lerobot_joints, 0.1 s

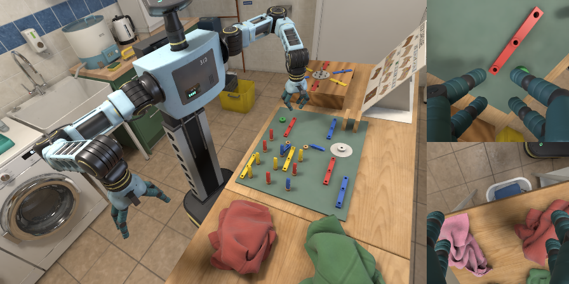R joints -46 84 63 114 -87 108 110, 361 -440 258, 0 0 -100, 0 100 0, 112, tips 19 -66 131, 19 66 131, -19 66 131, -19 -66 131. L joints 84 91 -98 134 -99 82 -87, 326 327 114, -2 1 -100, -65 -76 1, 25, tips 19 21 131, 19 -20 131, -19 -20 131, -19 20 131. Torso joints 728. Base. Camera 796 -450 776, -62 40 -68, 67 71 -19
{"right_j1.pos": -45.9, "right_j2.pos": 84.3, "right_j3.pos": 63.4, "right_j4.pos": 113.9, "right_j5.pos": -86.6, "right_j6.pos": 107.5, "right_j7.pos": 109.7, "right_grip.pos": 100, "right_thumb_x.pos": 18.6, "right_thumb_y.pos": -65.8, "right_thumb_z.pos": 131.2, "right_index_x.pos": 18.6, "right_index_y.pos": 65.7, "right_index_z.pos": 131.2, "right_middle_x.pos": -18.6, "right_middle_y.pos": 65.7, "right_middle_z.pos": 131.2, "right_ring_x.pos": -18.6, "right_ring_y.pos": -65.7, "right_ring_z.pos": 131.2, "left_j1.pos": 84.2, "left_j2.pos": 90.7, "left_j3.pos": -97.6, "left_j4.pos": 133.6, "left_j5.pos": -98.9, "left_j6.pos": 81.8, "left_j7.pos": -86.6, "left_grip.pos": 22, "left_thumb_x.pos": 18.7, "left_thumb_y.pos": 20.6, "left_thumb_z.pos": 131.2, "left_index_x.pos": 18.6, "left_index_y.pos": -20.3, "left_index_z.pos": 131.4, "left_middle_x.pos": -18.6, "left_middle_y.pos": -20.1, "left_middle_z.pos": 131.2, "left_ring_x.pos": -18.6, "left_ring_y.pos": 20.4, "left_ring_z.pos": 131.0, "t1.pos": 727.9, "forward.pos": 0.0, "left.pos": 0.0, "turn_left.pos": 0.0}

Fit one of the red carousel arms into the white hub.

{"right_j1.pos": -45.9, "right_j2.pos": 84.3, "right_j3.pos": 63.4, "right_j4.pos": 113.9, "right_j5.pos": -86.5, "right_j6.pos": 107.5, "right_j7.pos": 109.7, "right_grip.pos": 100, "right_thumb_x.pos": 18.6, "right_thumb_y.pos": -65.8, "right_thumb_z.pos": 131.2, "right_index_x.pos": 18.6, "right_index_y.pos": 65.7, "right_index_z.pos": 131.2, "right_middle_x.pos": -18.6, "right_middle_y.pos": 65.7, "right_middle_z.pos": 131.2, "right_ring_x.pos": -18.6, "right_ring_y.pos": -65.7, "right_ring_z.pos": 131.2, "left_j1.pos": 81.9, "left_j2.pos": 82.7, "left_j3.pos": -97.6, "left_j4.pos": 134.4, "left_j5.pos": -101.7, "left_j6.pos": 79.6, "left_j7.pos": -104.4, "left_grip.pos": 22, "left_thumb_x.pos": 18.8, "left_thumb_y.pos": 21.2, "left_thumb_z.pos": 131.1, "left_index_x.pos": 18.6, "left_index_y.pos": -20.7, "left_index_z.pos": 131.3, "left_middle_x.pos": -18.6, "left_middle_y.pos": -20.2, "left_middle_z.pos": 131.2, "left_ring_x.pos": -18.6, "left_ring_y.pos": 20.5, "left_ring_z.pos": 130.9, "t1.pos": 727.9, "forward.pos": 0.0, "left.pos": 0.0, "turn_left.pos": 0.0}
